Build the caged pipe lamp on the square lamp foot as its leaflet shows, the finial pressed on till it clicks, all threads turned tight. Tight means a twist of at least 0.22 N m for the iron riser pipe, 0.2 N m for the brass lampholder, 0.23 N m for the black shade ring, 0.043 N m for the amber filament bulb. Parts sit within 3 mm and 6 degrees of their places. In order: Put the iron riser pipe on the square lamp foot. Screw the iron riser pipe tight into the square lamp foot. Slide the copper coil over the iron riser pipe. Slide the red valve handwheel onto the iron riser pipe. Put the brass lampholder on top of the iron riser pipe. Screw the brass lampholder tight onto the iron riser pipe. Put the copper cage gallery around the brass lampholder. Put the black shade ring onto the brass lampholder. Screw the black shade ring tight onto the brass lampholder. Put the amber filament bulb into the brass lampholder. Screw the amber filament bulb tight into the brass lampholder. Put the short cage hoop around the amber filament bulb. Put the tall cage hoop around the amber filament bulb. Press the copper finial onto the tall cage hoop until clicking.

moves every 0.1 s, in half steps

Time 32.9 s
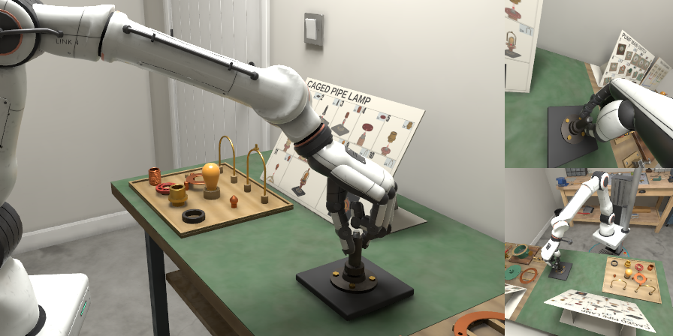C520 R548615463500600500599500488000t508552676i535579679m509563599r486559589l469558580e415522456

Rt511507498i495491496
Rt512507498i495491496
Rt512508497i494491496
Rt513509497i494490496
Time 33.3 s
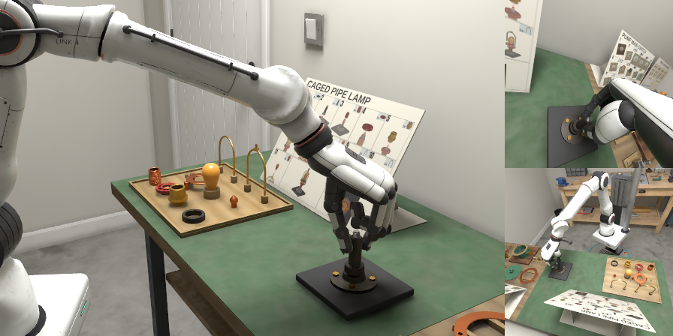C520 R548615462500600500599500488003t513548676i529582679m509563599r486559589l469558580e415522456

Ri494489496
Rt511512496
Rt504499499i497501499
Rt502497499i499503499
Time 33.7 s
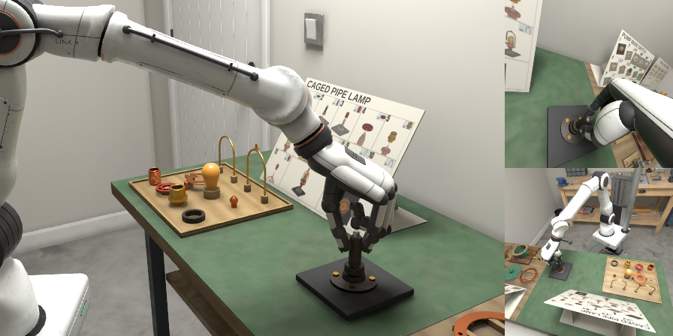C520 R548616462500600500599500488007t520546676i522585679m509563599r486559589l469558580e415522456

Rt502495500i500504500
Rt498497500i503503500
Rt491500500i508500500
Rt485505500i513496500
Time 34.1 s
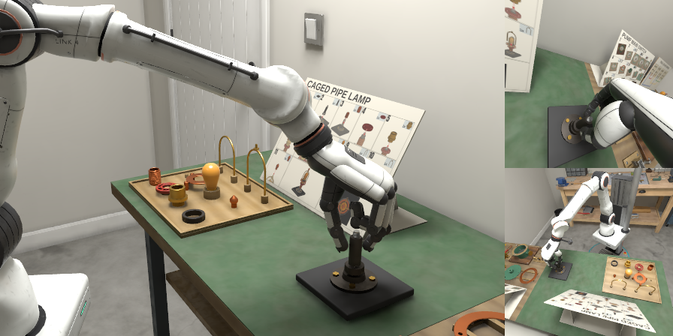C520 R548615463499600500599501488011t515543676i528587678m509563599r486559589l469558580e415522456

Rt485508500i513493500
Rt493509500i508492500
Rt502510499i500490498
Rt509511499i495488497
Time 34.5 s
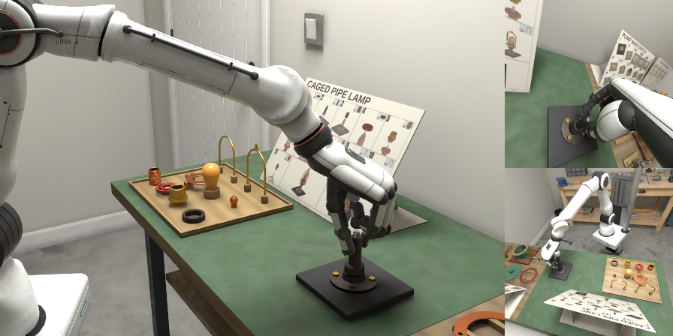C520 R548615463499600500599501488000t506553676i538578678m509563599r486559589l469558580e415522456

Rt510511499i494488497
Rt510506500i495491498
Rt510506499i495492497
Rt511506498i494492496
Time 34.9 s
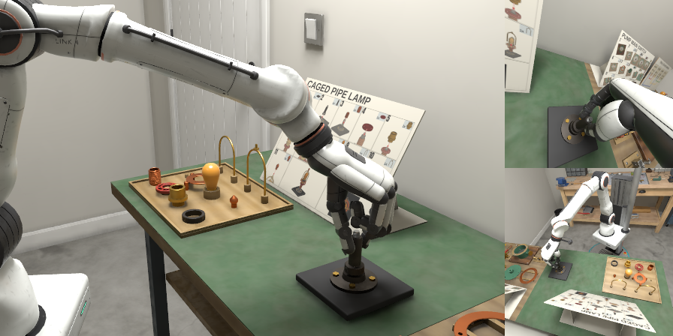C520 R548615463500600500599500488000t509552677i535579679m509563599r486559589l469558580e415522456

Rt512507498i494492496
Rt512508497i493491495
Rt512509497i494490496
Rt512510497i495489496
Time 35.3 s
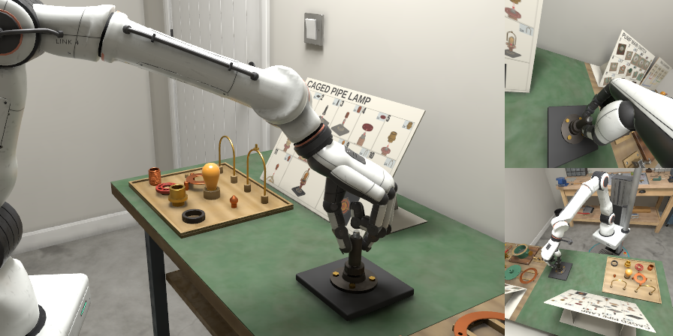C520 R548615463500600500599500488004t515548677i527583679m509563599r486559589l469558580e415522456

Rt511512496i497488496
Ri498488496
R497498499t503498499i498502499
Rt502495500i499505500
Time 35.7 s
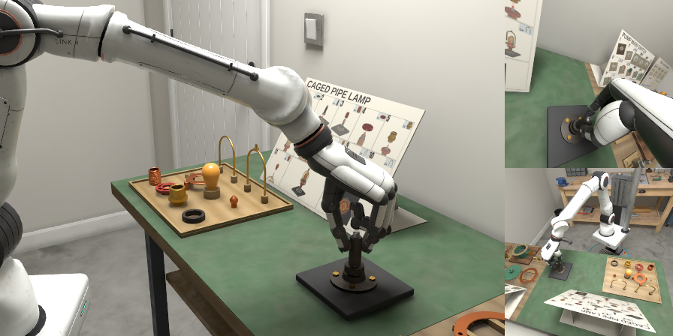C520 R548616462500600500599500488007t520545676i522585678m509563599r486559589l469558580e415522456

Rt500496500i501504500
Rt494498500i506502500
Rt488503500i512497500
Rt485507500i514493500
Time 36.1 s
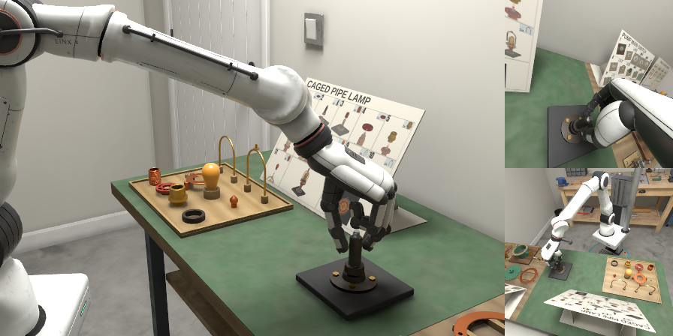C520 R548615462499600500599501488009t512544676i532586679m509563599r486559589l469558580e415522456

Rt489509500i510492500
Rt498509500i503492499
Rt506511499i497490498
Rt510511498i494488496
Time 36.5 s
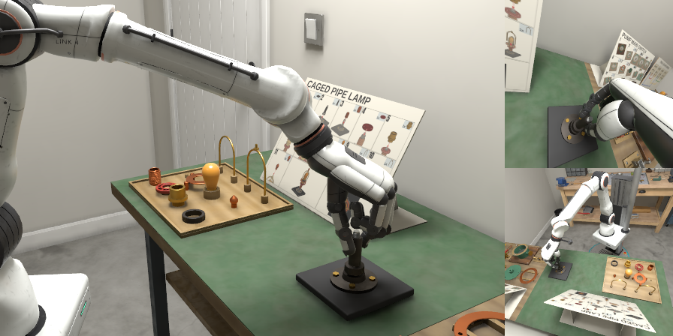C520 R548615462499600500599501488000t507554676i537578679m509563599r486559589l469558580e415522456

Rt510506499i494491497
hold
Rt510506499i495491497
Rt511507498i495491496
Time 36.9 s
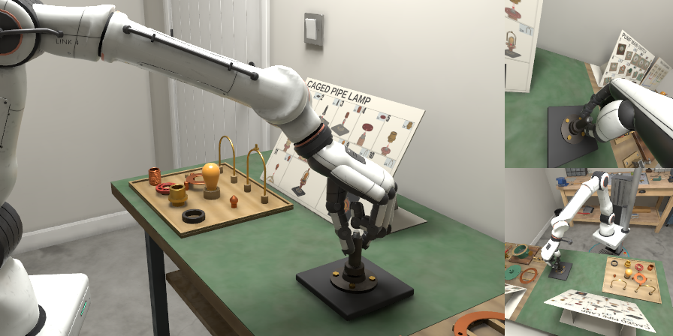C520 R548615463500600500599500488000t509552676i534579679m509563599r486559589l469558580e415522456

Rt512507498i494491496
Rt513508497i494490496
Rt512509497i494490496
Rt512511496i495488495
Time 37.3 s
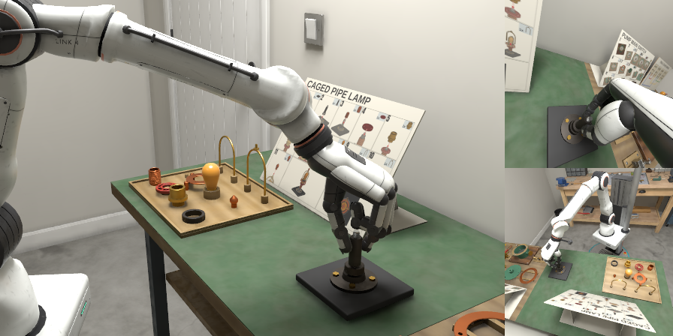C520 R548616462500600500599500488004t516548677i527583679m509563599r486559589l469558580e415522456

Ri497488496
Rt504499500i498501500
Rt502496500i499504500
Rt501495500i500504500
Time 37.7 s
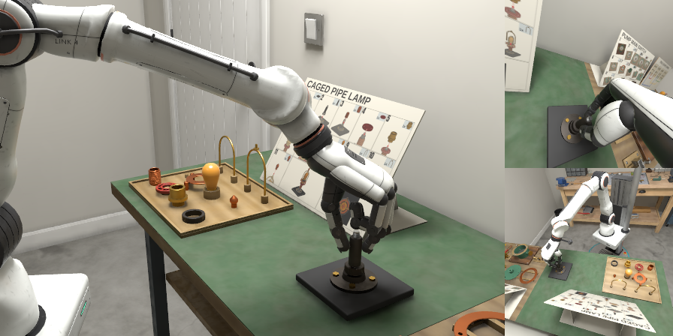C520 R548615462500600500599500488009t521544677i522586679m509563599r486559589l469558580e415522456

Rt497497499i504502499
Rt490501500i510499500
Rt485506500i514495500
Rt486508500i512493500
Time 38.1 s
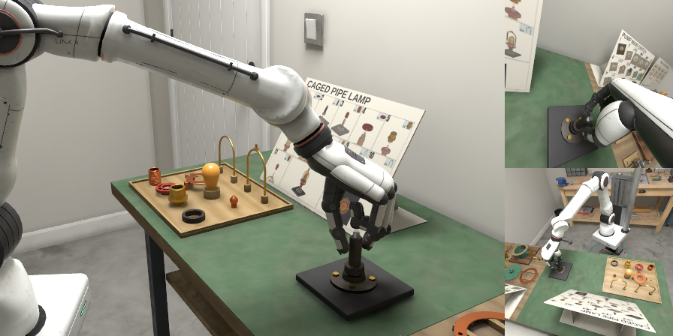C520 R548615462499600500599501488007t509546677i535584679m509563599r486559589l469558580e415522456

Rt494509499i506492499
Rt503510499i498490498
Rt509512499i494488497
Rt511507500
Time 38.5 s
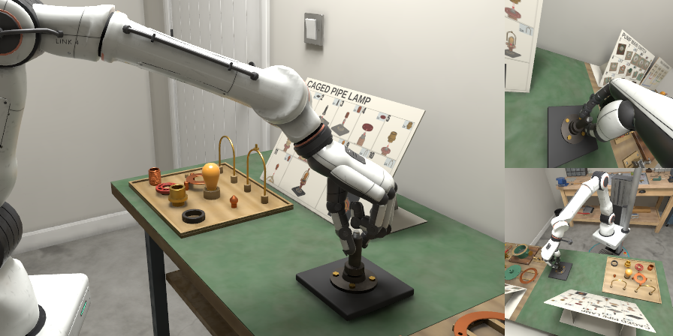C520 R548615463500600500599501488000t507554676i537578678m509563599r486559589l469558580e415522456

Ri495491497
Rt510506499i495491497
Rt510506498i494491496
Rt512507498i494491496
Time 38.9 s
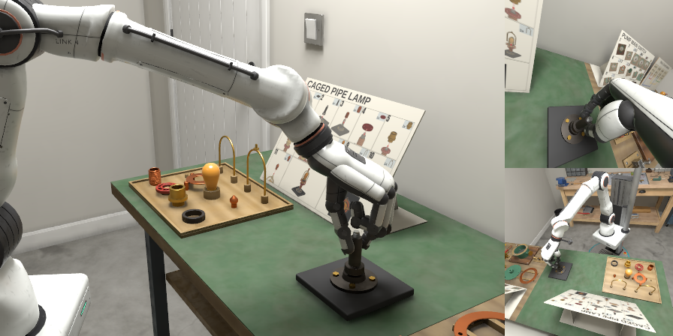C520 R548615463500600500599500488000t510551676i533580679m509563599r486559589l469558580e415522456

Rt512508497i494491495
Rt512509497i494490496
Rt512510497i495489496
Rt511511496i496488496
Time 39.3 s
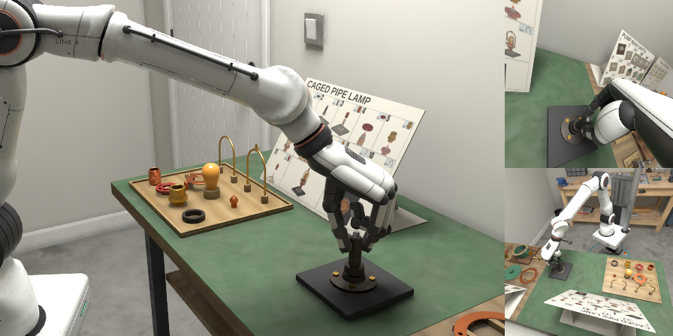C520 R548616462500600500599500488005t518547677i525584679m509563599r486559589l469558580e415522456

Rt505499500i497500500
Rt503497500i499502500
Rt502495500i500504500
Rt499497499i502503499
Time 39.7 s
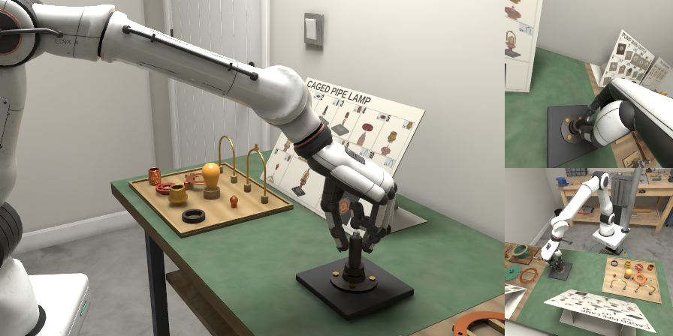C520 R548616462499600500599501488010t521543677i523587679m509563599r486559589l469558580e415522456

R497500499t492499500i507501500
Rt486504500i512497500
R499498498t485508500i514493500
Rt491509499i509492499
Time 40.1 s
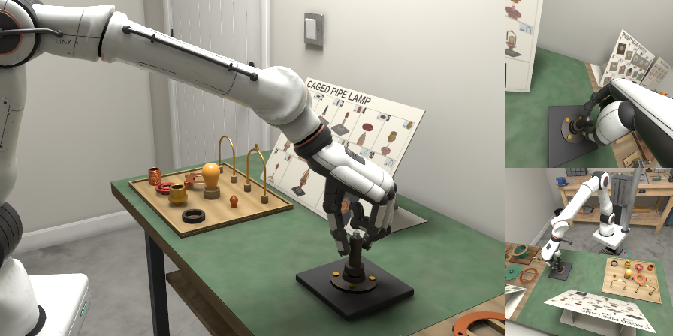C520 R548616462499600500599501488004t506547676i537583679m509563599r486559589l469558580e415522456

Rt500509500i502491499
Rt507511499i495489498
Rt510511499i494487497
Rt510506499i495491497
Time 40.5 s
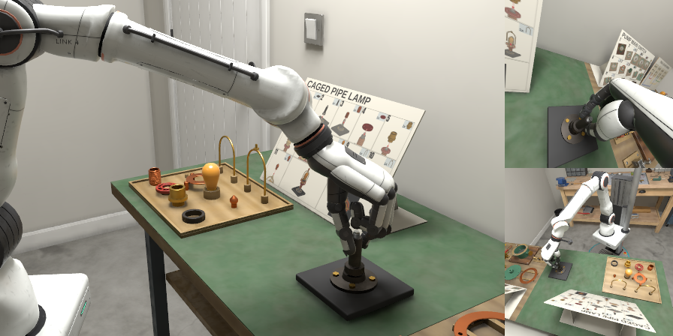C520 R548616462500600500599500488000t507554676i537578679m509563599r486559589l469558580e415522456

Ri495491496
Rt511506498i494492496
Rt511506498i494491496
Rt512507498i494491496
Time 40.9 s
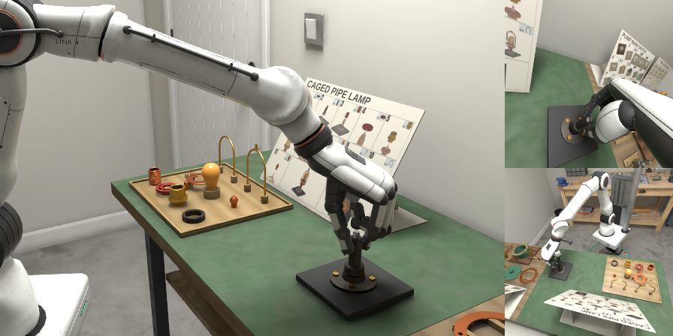C520 R548616462500600500599500488001t511550676i532581679m509563599r486559589l469558580e415522456

Rt512508497i494490496
Rt512510497i494489496
Rt511511497i495488496
Rt509512496
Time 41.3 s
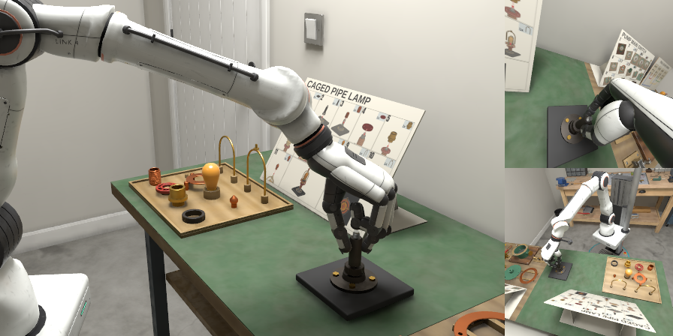C520 R548616462500600500599500488005t519547677i523584679m509563599r486559589l469558580e415522456

Rt503498499i498501499
Rt502495499i500504499
Rt501495500i501504500
Rt495498500i505502500
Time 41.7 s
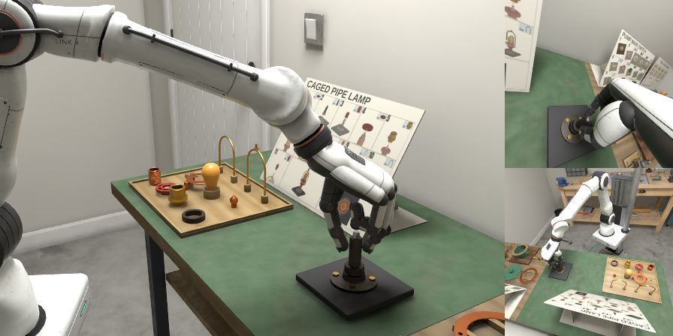C520 R548616462499600500599501488011t521542676i523587678m509563599r486559589l469558580e415522456

Rt489502500i511498500
Rt485507500i514494500
Rt487508500i511493500
Rt496509500i504492499
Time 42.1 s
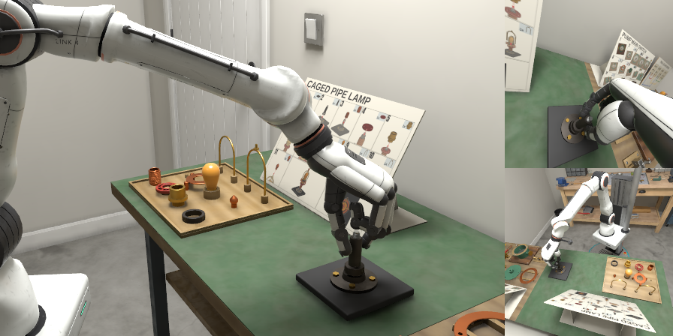C520 R548616462499600500599501488002t504549676i538581679m509563599r486559589l469558580e415522456

Rt504511499i497490498
Rt510512499i494488497
Rt510507500i494490498
Rt510505499i495491497
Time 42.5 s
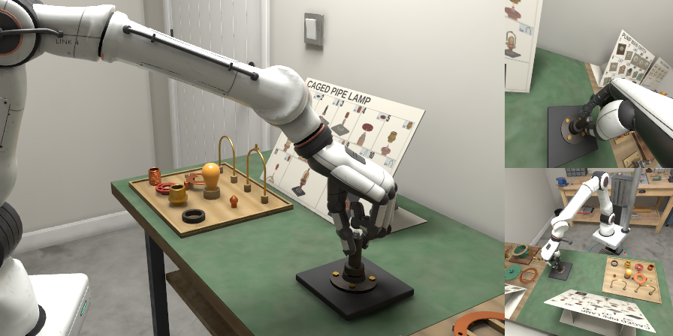C520 R548615462500600500599500488000t508554677i535579679m509563599r486559589l469558580e415522456

Rt510505499
Rt511506498i495491496
Rt512507498i494491496
Rt512508497i493491495
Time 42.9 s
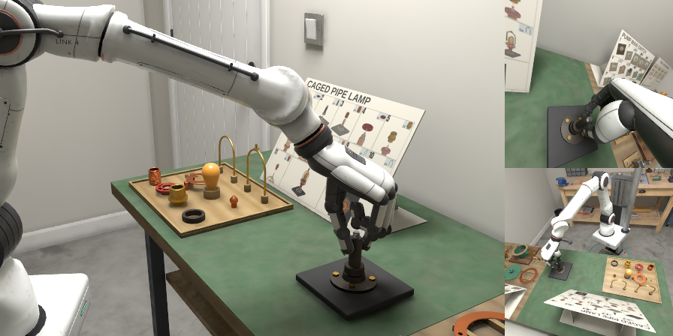C520 R548616462500600500599500488001t512550677i531582679m509563599r486559589l469558580e415522456

Rt513509497i494490496
Ri495489495
Rt510512496i497488496
Rt504499500i497500500
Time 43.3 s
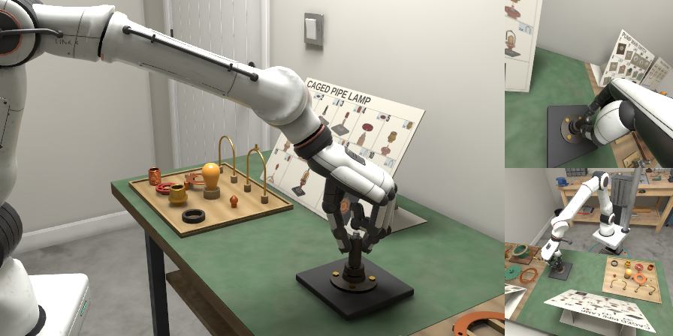C520 R548616462500600500599500488005t519547676i523584679m509563599r486559589l469558580e415522456

R498498501t503496500i499503500
Rt502495500i500504500
Rt498497499i503503499
Rt491500500i509500500
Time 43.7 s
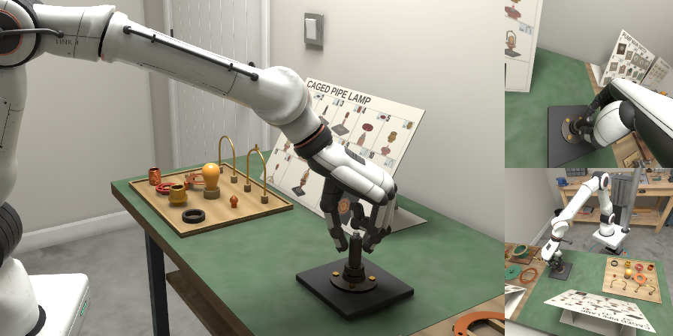C520 R548616462499600500599501488011t519542676i524587678m509563599r486559589l469558580e415522456

Rt485505500i513496500
Rt486508500i513493500
Rt492509499i507492499
Rt502510499i500491498
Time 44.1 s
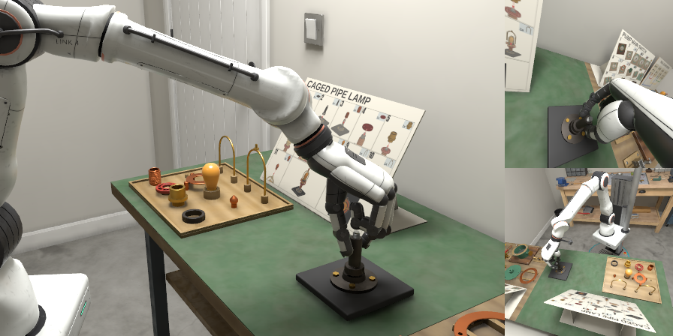C520 R548616462499600500599501488000t504551676i539580678m509563599r486559589l469558580e415522456

Rt508511499i495488497
Rt510511499i494488497
Rt510506500i495491498
Rt510506499i495492497
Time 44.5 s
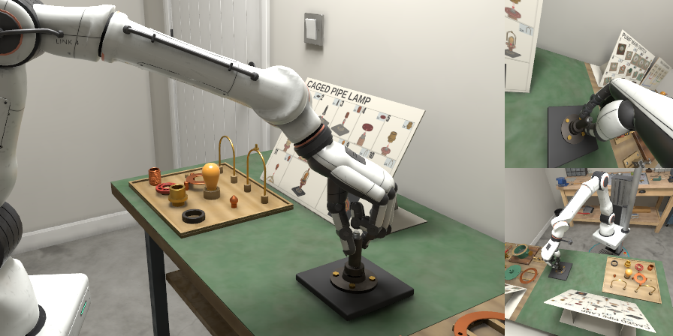C520 R548616463500600500599500488000t508553676i536578679m509563599r486559589l469558580e415522456

Rt511506498i494492496
Rt512506498i494492496
Rt513508497i494491496
Rt512509497i494490496
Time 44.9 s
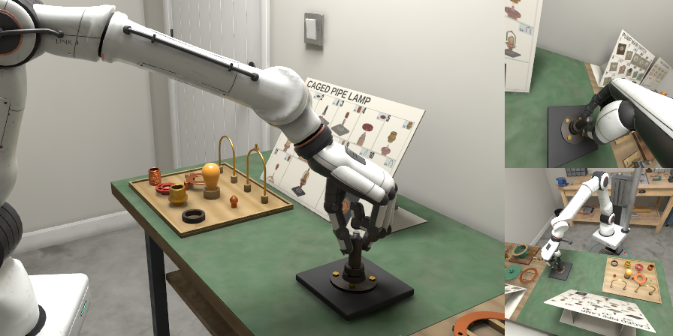C520 R548616462500600500599500488002t513549676i529582679m509563599r486559589l469558580e415522456

Rt512510497i495489496
Rt511512496i496488496
Ri498488496
Rt503498500i498502500
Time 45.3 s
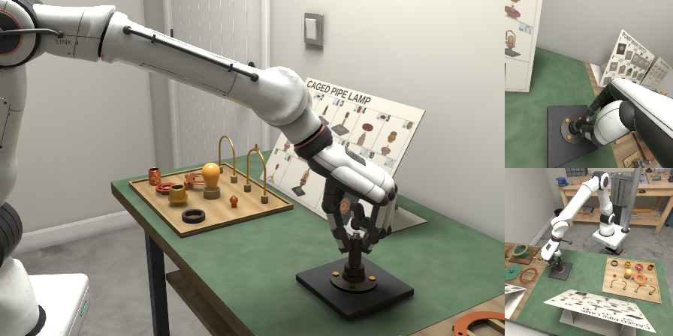C520 R548616462500600500599500488005t520546676i522583679m509563599r486559589l469558580e415522456

Rt502495500i500505500
Rt500496500i501505500
Rt494498500i506502500
Rt488503500i512497500
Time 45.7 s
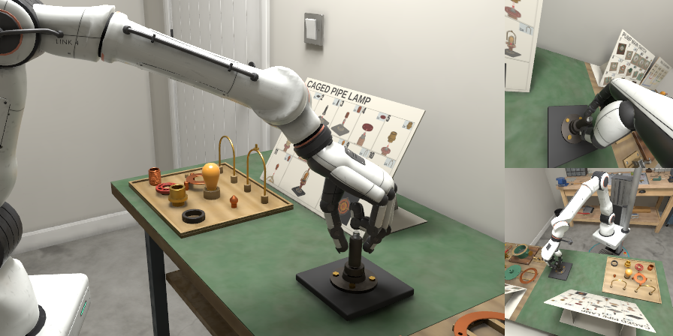C520 R548616462499600500599501488012t517542677i526588679m509563599r486559589l469558580e415522456

Rt485507500i514493500
Rt489509499i510492499
Rt498509499i503492499
Rt506511499i497490498
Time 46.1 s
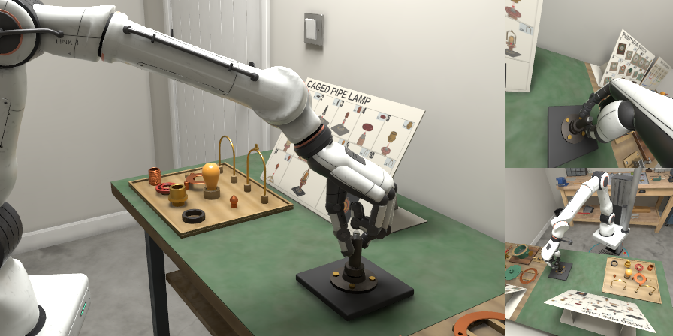C520 R548616462499600500599501488000t506552676i538579678m509563599r486559589l469558580e415522456

Rt510512499i494488497
Rt510507500i494491497
Rt510506499
Rt511506499i495492497
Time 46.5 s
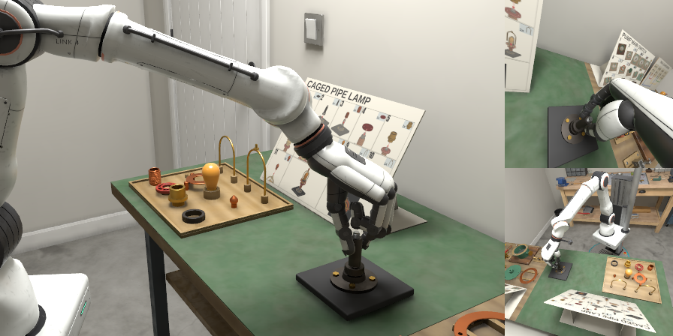C520 R548616463500600500599500488000t509552677i535579679m509563599r486559589l469558580e415522456

Rt511506498i495491496
Rt512507498i494491496
Rt512508497i493490496
Rt513510497i494490496
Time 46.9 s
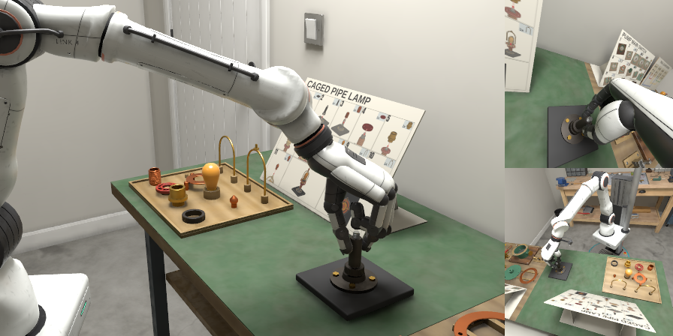C520 R548616462500600500599500488003t514548677i528583679m509563599r486559589l469558580e415522456

Rt512511496i496489496
Ri498488496
Rt504499499i498501499
Rt502496500i498504500
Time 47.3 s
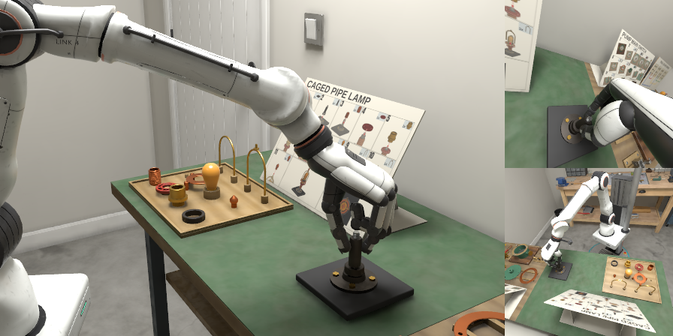C520 R548616462500600500599500488007t520545676i523584679m509563599r486559589l469558580e415522456

Rt502496500i500505500
R497498499t497497500i504503500
Rt490501500i510499500
Rt485506500i514495500
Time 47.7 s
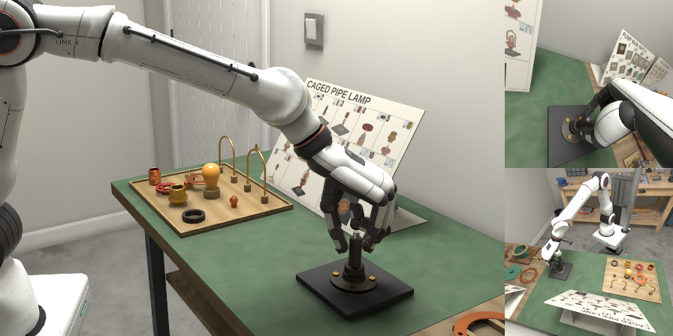C520 R548616462499600500599501488011t514543676i530587679m509563599r486559589l469558580e415522456

Rt486508500i512492500
Rt494509499i506492499
Rt503510499i498490498
Rt509512499i494488497
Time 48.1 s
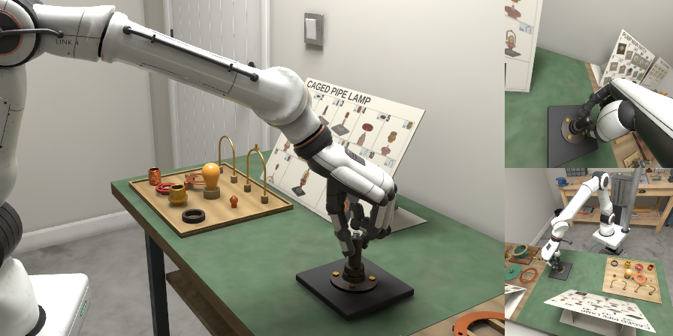C520 R548616462500600500599501488000t507554676i538578678m509563599r486559589l469558580e415522456

Rt511507500i494490497
Ri495491497
Rt510505499i495491497
Rt511506498i495491496
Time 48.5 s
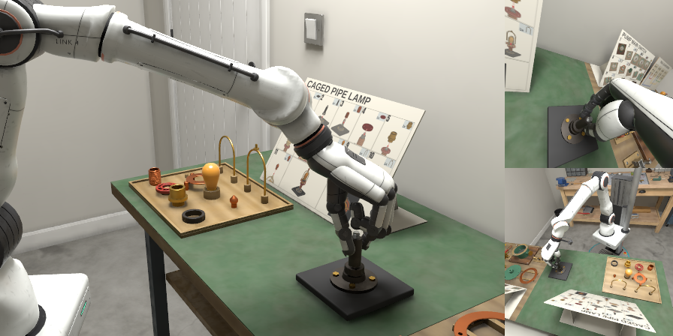C520 R548616462500600500599500488000t509552677i535580679m509563599r486559589l469558580e415522456

Rt512506498i494491496
Rt512508497i493490495
Rt512509497i493490496
Rt512510496
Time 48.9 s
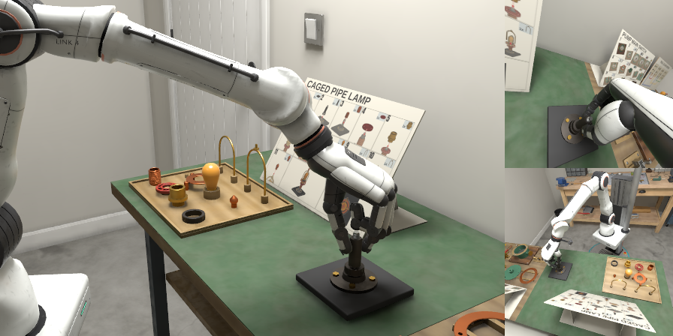C520 R548616462500600500599500488003t515548677i527583679m509563599r486559589l469558580e415522456

Ri497488496
Rt504499500i497500500
Rt502497500i498502500
Rt502495500i500505500
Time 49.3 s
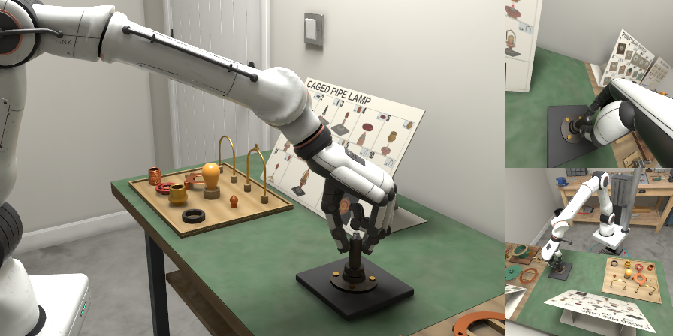C520 R548616462500600500599500488007t520545677i522585679m509563599r486559589l469558580e415522456

Rt499496500i502503499
Rt492499500i507501500
Rt486504500i512496500
Rt485508500i514493500
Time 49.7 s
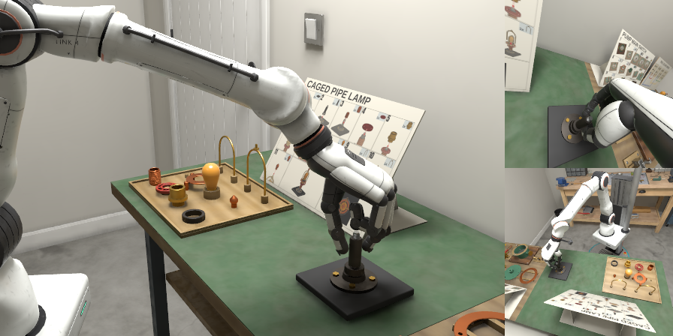C520 R548616462499600500599501488009t510544677i533586679m509563599r486559589l469558580e415522456

Rt491509499i509492499
Rt500510499i502491498
Rt507511499i495489497
Rt510511499i493487497
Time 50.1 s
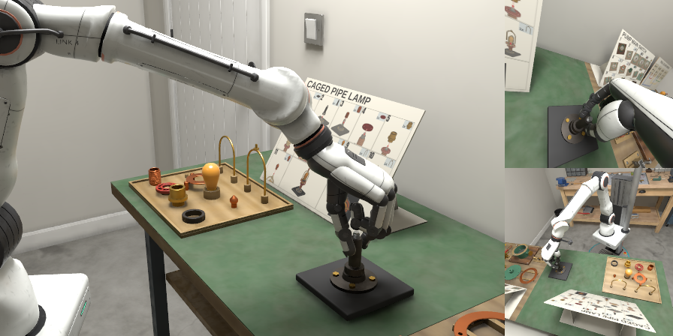C520 R548616462500600500599501488000t507554676i537578678m509563599r486559589l469558580e415522456

Rt510506500i495491498
Ri495491497
Rt511506499
Rt511506498i494491496
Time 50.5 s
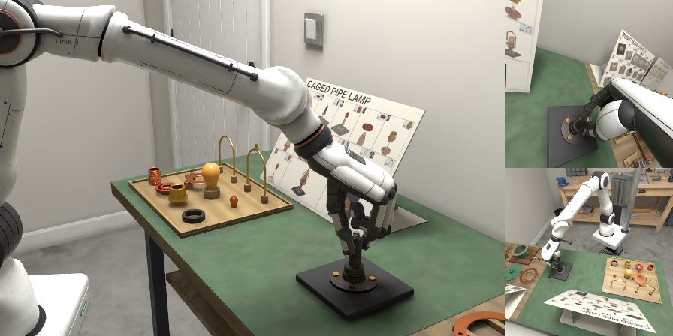C520 R548616462500600500599500488000t509552677i534580679m509563599r486559589l469558580e415522456

Rt513507497i494491495
Ri493490495
R497500499t512510497i494489496
Rt512510497i495488496
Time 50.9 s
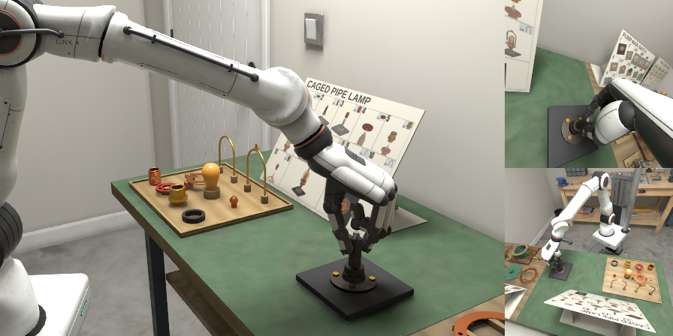C520 R548616462500600500599500488003t513549676i525583679m509563599r486559589l469558580e415522456

Ri498488496
Rt507497500i498501500
Rt506494500i499505500
Rt505494500i500505500
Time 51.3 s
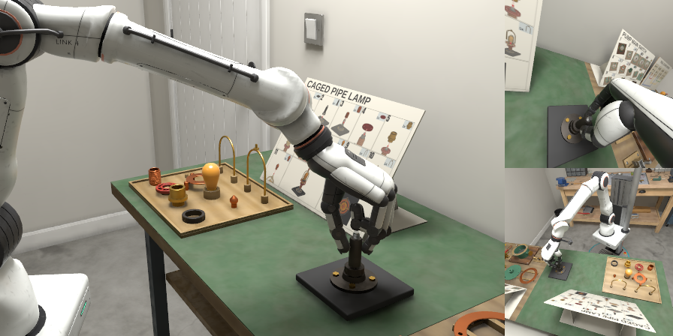C520 R548616462500600500599501488009t520544676i522586679m509563599r486559589l469558580e415522456

Rt497497500i505502500
Rt489502500i511498500
Rt485506500i514494500
Rt487508500i511493500
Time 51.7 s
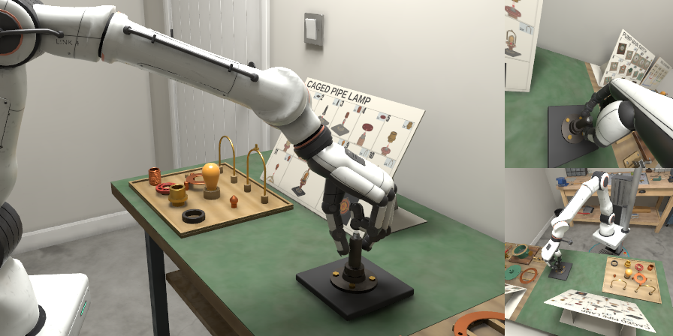C520 R548616462499600500599501488006t507546676i536584679m509563599r486559589l469558580e415522456

Rt496509500i504492499
Rt505511499i498490497
Rt510512498i494488496
Rt511507499i495491497
Ri495491498
